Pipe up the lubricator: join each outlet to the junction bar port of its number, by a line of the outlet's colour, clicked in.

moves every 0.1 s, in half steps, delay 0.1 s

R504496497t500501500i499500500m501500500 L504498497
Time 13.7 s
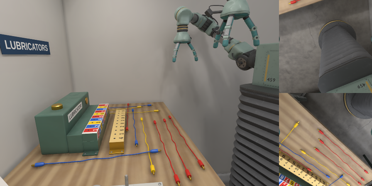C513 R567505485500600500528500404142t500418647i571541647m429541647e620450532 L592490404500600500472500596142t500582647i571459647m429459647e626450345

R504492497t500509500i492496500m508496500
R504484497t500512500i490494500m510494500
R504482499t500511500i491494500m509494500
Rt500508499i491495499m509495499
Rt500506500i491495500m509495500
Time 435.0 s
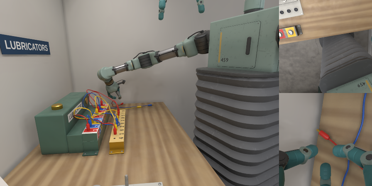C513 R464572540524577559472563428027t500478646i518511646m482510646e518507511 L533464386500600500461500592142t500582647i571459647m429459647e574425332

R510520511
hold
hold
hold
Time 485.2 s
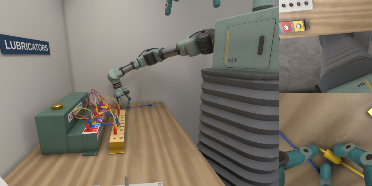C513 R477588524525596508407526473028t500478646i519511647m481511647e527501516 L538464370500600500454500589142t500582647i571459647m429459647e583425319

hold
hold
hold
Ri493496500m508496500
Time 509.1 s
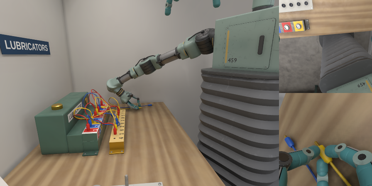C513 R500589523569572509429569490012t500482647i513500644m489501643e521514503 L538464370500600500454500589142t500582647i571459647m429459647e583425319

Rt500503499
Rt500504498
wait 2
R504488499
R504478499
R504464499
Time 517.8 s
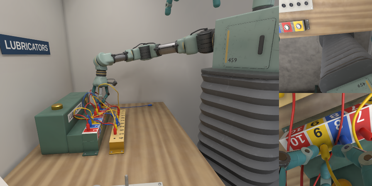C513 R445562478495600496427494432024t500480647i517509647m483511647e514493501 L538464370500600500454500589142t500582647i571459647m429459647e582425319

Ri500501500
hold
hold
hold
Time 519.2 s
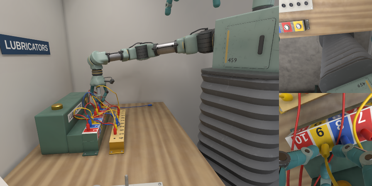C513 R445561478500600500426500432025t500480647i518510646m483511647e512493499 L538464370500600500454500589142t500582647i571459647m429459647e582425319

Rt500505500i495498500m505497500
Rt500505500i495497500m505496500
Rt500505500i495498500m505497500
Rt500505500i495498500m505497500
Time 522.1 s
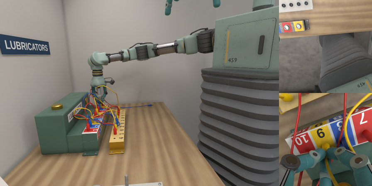C513 R445562478500600500426500432003t500491647i509505647m492504648e513494499 L538464370500600500454500589142t500582647i571459647m429459647e582425319

R504496499t500487500i510506499m488507499
Rt500492500i510506500
Ri507505501m496503501
Rm499501501
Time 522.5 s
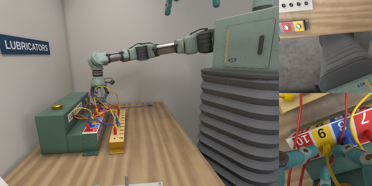C513 R445562479500600500426500433028t500478646i519511646m481511646e513494499 L538464370500600500454500589142t500582647i571459647m429459647e582425319

Ri504503501
R504494497
R504490497i502502501
R504474497
R504452497502500498500i501501501
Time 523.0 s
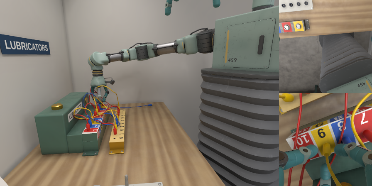C513 R445562478500600500426500432030t500478646i521512646m481511647e513494499 L538464370500600500454500589142t500582647i571459647m429459647e583425319

R504422497505502495500i500501501
R504396499507506493500i499500500
R505374503510510488500i498499500e478438461 Le495502505
R506360511514514486500i497498499
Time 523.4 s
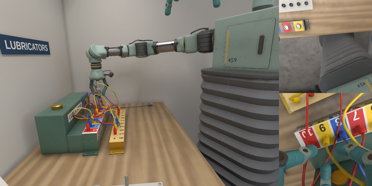C513 R446550478503600503425504433029t500478646i522513647m482511647e512489498 L538464370500600500454500589142t500582647i571459647m429459647e583425319

R507350531518518483500
R514352555518520483500m492502501
R538412579517520477500m497501500
R555472601519520475500
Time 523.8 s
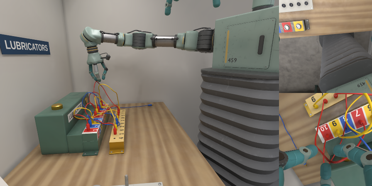C513 R447527484514598511421518442028t500478646i519511646m481511647e509477492 L538464370500600500454500589142t500582647i571459647m429459647e582425319

R569524611518522473500
R577552610518522473500
R582568605518522471500
R585574597516520471500
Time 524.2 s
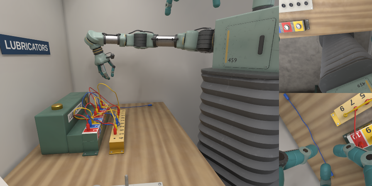C513 R461532504534592518418538456028t500478646i519511646m481511646e512478499 L538464370500600500454500589142t500582647i571459647m429459647e582425319

R588576590516520471500
R591576586514520472500
R597578581514522470500
R600578578512522470500
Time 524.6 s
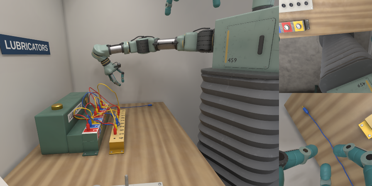C513 R474544517549585520422553468028t500478646i519511646m481511646e515483504 L538464370500600500454500589142t500582647i571459647m429459647e583425319

R603580570510520472500
R604582566510518474500
R605584558508516475500
R600584552507516477500
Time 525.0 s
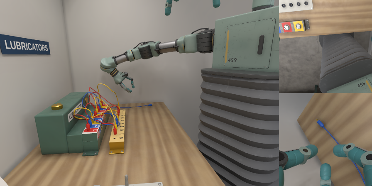C513 R491558529565574518429567481028t500478646i519511646m481511646e520491510 L538464370500600500454500589142t500582647i571459647m429459647e582425319

R589582540505514481500
R573576530504510485500
R555566516503506492500
R538552511501504496500
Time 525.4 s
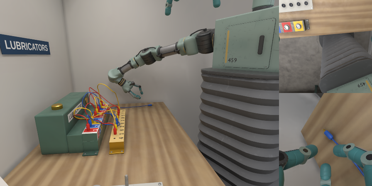C513 R506572536574565515436576488028t500478646i519511646m481511646e523499512 L538464370500600500454500589142t500582647i571459647m429459647e582425318

R523530503
R512512500
hold
hold
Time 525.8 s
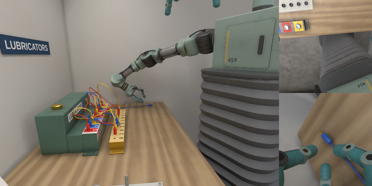C513 R509578537575564514437577489028t500478646i519511646m481511646e524503511 L538464370500600500454500589142t500582647i571459647m429459647e582425318

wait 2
R520502501t500503500i498499500m502498500
R537510507t500507498i490494496m510494496
R558520512500502500500t500502500i498499500m502499500
R567528515498504500500t500508497i489494495m511494495
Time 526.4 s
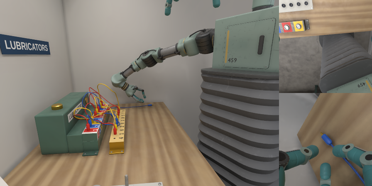C513 R513579537575564514437577489018t500482645i514508645m486508645e527502515 L538464370500600500454500589142t500582647i571459647m429459647e582425319

R558536512t500498502i503502502m497502502
R544540508i504502502
R527536502t500496502
R514528500
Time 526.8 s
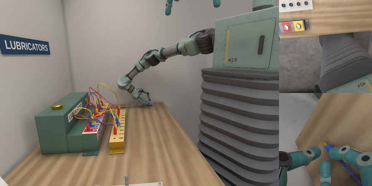C513 R522586539576564512437577489020t500481647i515509646m485509646e530503518 L538464370500600500454500589142t500582647i571459647m429459647e582425319

R508516499500500500500
hold
hold
hold
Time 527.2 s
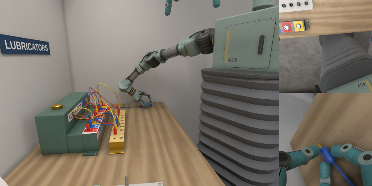C513 R522589539576564512437577489021t500481647i516508646m484508646e530505517 L538464370500600500454500589142t500582647i571459647m429459647e582425319

Ri501503501m499503501
Rt500502500i491496501m509496501
Ri483492492m517491491
Ri485493492m516492491
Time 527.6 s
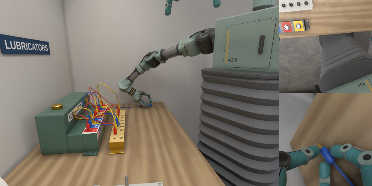C513 R522589539576564512437577489019t500481647i515507647m485507647e530505517 L538464370500600500454500589142t500582647i571459647m429459647e582425319

Ri487497493m513497492
Ri488501495m512502495
Rm511503496
Ri488499495m511502496
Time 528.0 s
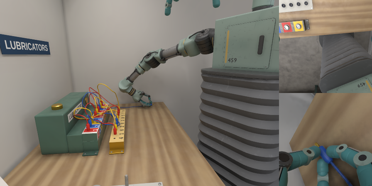C513 R523589539576564512437577489012t500483647i513504646m488502644e530505517 L538464370500600500454500589142t500582647i571459647m429459647e582425319

hold
hold
hold
Ri482492489m518493488
Ri481492488m519492488
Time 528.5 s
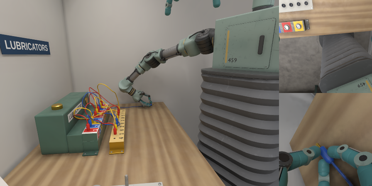C513 R522589539576564512437577489013t500483647i513505646m488503645e530505517 L538464370500600500454500589142t500582647i571459647m429459647e582425319

Rm518494489
Ri481496490m517498491
Rm516500492
Rt500501499
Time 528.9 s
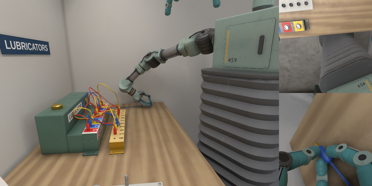C513 R522589539576564512437577489012t500482647i513502645m489499643e530505517 L538464370500600500454500589142t500582647i571459647m429459647e582425319

Rt500502499i481495489
hold
hold
R504488499
R504480499
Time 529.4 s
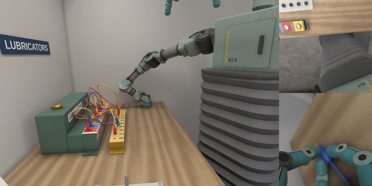C513 R522589539576564512437577489011t500483646i513502645m489499643e530505517 L538464370500600500454500589142t500582647i571459647m429459647e582425319

R504464499
R504454497
R502444498
R502444498
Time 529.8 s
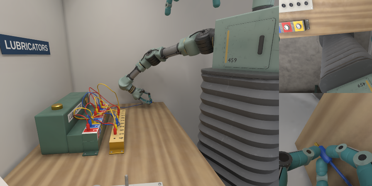C513 R523583539576564513437577489011t500483646i513502645m489499643e532500521 L538464370500600500454500589142t500582647i571459647m429459647e582425319

R502458500
hold
hold
hold
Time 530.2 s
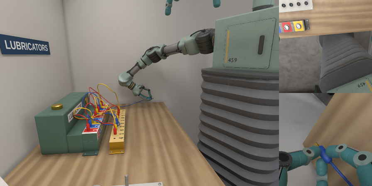C513 R522578539576564512437577489011t500483646i513502645m489499643e534497523 L538464370500600500454500589142t500582647i571459647m429459647e582425319

hold
hold
R517488479
R532478457
R550466428499500504500
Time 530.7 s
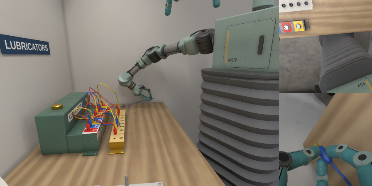C513 R524577537576564512437577489011t500483646i513502645m489499643e535495524 L538464370500600500454500589142t500582647i571459647m429459647e582425319

R563458408499502506500
R573452388497502510500
R579450377497502510500
R580452367497502510500
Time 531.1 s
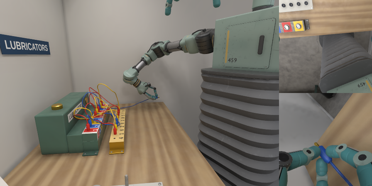C513 R533571522573567512433574489011t500483646i513502645m489499643e542489530 L538464370500600500454500589142t500582647i571459647m429459647e582425318

R577456364497504510500
R570464356497504508500
R561470352
R553482347498504500500
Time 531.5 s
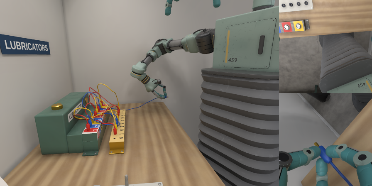C513 R545564496568572511428569489011t500483646i513502645m489499643e547485533 L538464370500600500454500589142t500582647i571459647m429459647e582425319

R546490344
R538498343499504496500e407542429
R534502342
R527506340499502496500
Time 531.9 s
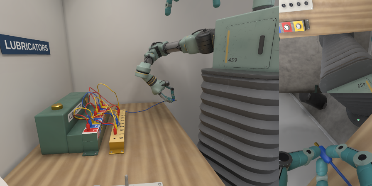C513 R551563472569572510429570490011t500483646i513502645m489499643e538491527 L538464370500600500454500589142t500582647i571459647m429459647e582425319

R525510341499502496500
R525510341499504494500
R526510343
R526510343499504496500
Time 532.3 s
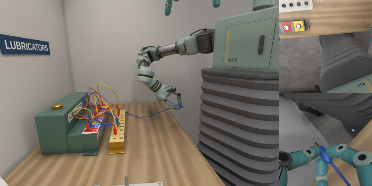C513 R554565446571570510431572491011t500483646i513502645m489499643e520498508 L538464370500600500454500589142t500582647i571459647m429459647e582425319

R526512343499504496500
R525512341499504496500
R525510341499504496500
R525510341
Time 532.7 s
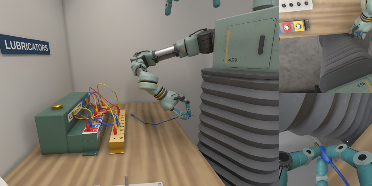C513 R557568415573567509433574492011t500483646i513502645m489499643e506508477 L538464370500600500454500589142t500582647i571459647m429459647e582425319

R526510343499502496500e490538346
R526510343499502496500e502538348
R526510343499504496500
R522508341
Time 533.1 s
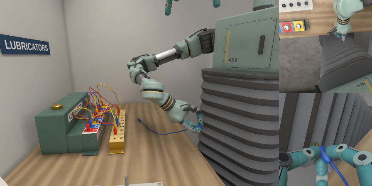C513 R560570388575565508435576493011t500483646i513502645m489499643e505514451 L538464370500600500454500589142t500582647i571459647m429459647e582425319

R516504344
R496492357497504508500
R469478383497504519500
R433468443493504537500
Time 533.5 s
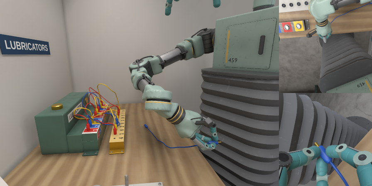C513 R561570366574567507434575494011t500483646i513502645m489499643e508515432 L538464369500600500454500589142t500582647i571459647m429459647e582425319

R406464504493502551500
R388470547493502562500
R384476563493502566500
R384484565493502566500e473432565
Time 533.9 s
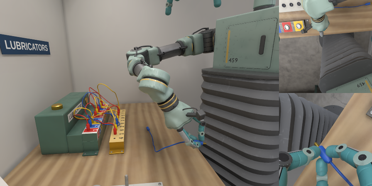C513 R544566365552585504415552493011t500483646i513502645m489499643e504502429 L538464369500600500454500589142t500582647i571459647m429459647e582425319

R384488561493502566500
R385490559493502566500
R385492559493502566500
R386494561493502566500
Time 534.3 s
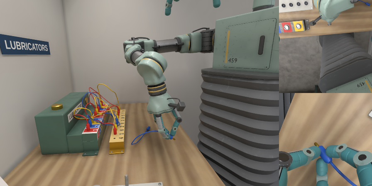C513 R521564377512599500401511494011t500483646i513502645m489499643e500489444 L538464370500600500454500589142t500582647i571459647m429459647e582425319

R386494561495502565500
R386494561495502565500e498494555
R388494561495502565500
R393498560495502563500
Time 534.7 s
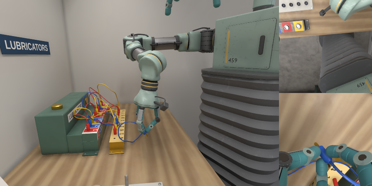C513 R500564388474596498404474495011t500483646i513502645m489499643e499486454 L538464370500600500454500589142t500582647i571459647m429459647e582424319

R403500556494502559500
R415502555496500553500
R427504551496500545500
R444514543499500536500
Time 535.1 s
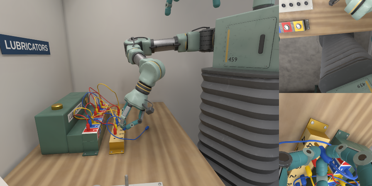C513 R485564397447585496415447496011t500483646i513502645m489499643e500489461 L538464370500600500454500589142t500582647i571459647m429459647e582424319

R460524532500502526500
R477528520499500518500
R486522512498500512500
R493512507
